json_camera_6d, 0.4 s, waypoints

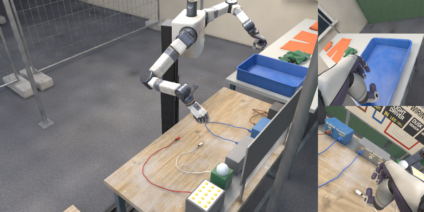R 247 92 1685, 12 75 65, 76 35 -55, 14, tips 17 26 106, 17 68 107, 6 44 74, -10 40 66, -21 39 59. L 781 -440 2235, 5 87 49, -97 15 -17, 20, tips 16 -23 106, 17 -71 108, 6 -44 74, -10 -40 66, -21 -39 60. Base. Camera 1221, -3 -82 -57
{"right": {"position": [0.247, 0.092, 1.685], "rotation": [0.634, -0.564, 0.529, 0.763, 0.346, -0.545], "gripper": 0.014, "thumb": [0.017, 0.026, 0.106], "index": [0.017, 0.068, 0.107], "middle": [0.006, 0.044, 0.074], "ring": [-0.010, 0.040, 0.066], "little": [-0.021, 0.039, 0.059]}, "left": {"position": [0.781, -0.440, 2.235], "rotation": [0.222, 0.472, -0.853, -0.974, 0.154, -0.168], "gripper": 0.020, "thumb": [0.016, -0.023, 0.106], "index": [0.017, -0.071, 0.108], "middle": [0.006, -0.044, 0.074], "ring": [-0.010, -0.040, 0.066], "little": [-0.021, -0.039, 0.060]}, "base": [0.000, 0.000, 0.000]}

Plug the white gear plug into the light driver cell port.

{"right": {"position": [0.230, 0.219, 1.726], "rotation": [0.710, -0.555, 0.433, 0.685, 0.402, -0.608], "gripper": 0.014, "thumb": [0.017, 0.026, 0.107], "index": [0.017, 0.068, 0.107], "middle": [0.006, 0.044, 0.075], "ring": [-0.010, 0.040, 0.066], "little": [-0.021, 0.039, 0.060]}, "left": {"position": [0.781, -0.440, 2.235], "rotation": [0.222, 0.472, -0.853, -0.974, 0.153, -0.168], "gripper": 0.020, "thumb": [0.016, -0.022, 0.106], "index": [0.017, -0.071, 0.108], "middle": [0.006, -0.044, 0.074], "ring": [-0.010, -0.040, 0.066], "little": [-0.021, -0.039, 0.059]}, "base": [0.000, 0.000, 0.000]}
